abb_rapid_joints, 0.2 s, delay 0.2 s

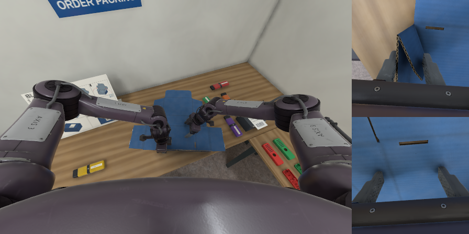R joints 69 26 -115 69 -34 11 47, 500 -68 18, 1 43 -90, -100 2 0, 89. L joints 77 21 -117 99 -60 -17 74, 365 66 62, 0 0 -100, 100 -3 0, 40. Torso joints 760. Base. Head 0 57. Camera 124 -1 757, 54 0 -84, 0 -100 0
T_ROB_R: MoveAbsJ [69.1,26.0,-114.5,69.3,-33.7,11.0,46.9], vmax, fine, tool0;
T_ROB_R: g_MoveTo 89.5;
T_ROB_L: MoveAbsJ [76.7,21.4,-117.1,99.0,-59.7,-17.1,74.0], vmax, fine, tool0;
T_ROB_L: g_MoveTo 39.8;
Set_torso [760.1];
Set_base [0.0,0.0,0.0];
Set_head [0.1,57.4];

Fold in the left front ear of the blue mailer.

T_ROB_R: MoveAbsJ [68.3,25.4,-114.9,68.5,-33.2,10.8,46.6], vmax, fine, tool0;
T_ROB_R: g_MoveTo 90.0;
T_ROB_L: MoveAbsJ [79.5,27.9,-120.5,101.8,-56.7,-16.0,62.0], vmax, fine, tool0;
T_ROB_L: g_MoveTo 39.6;
Set_base [-0.1,-0.1,0.0];
